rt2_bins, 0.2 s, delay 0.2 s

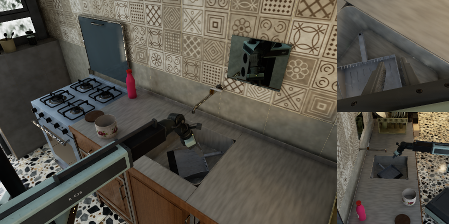R 716 433 941, 48 2 -88, 3 -100 0, 33. Camera 486 -444 1816, 7 82 -57, 99 -11 -4

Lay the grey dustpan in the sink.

1 128 128 128 128 128 128 179
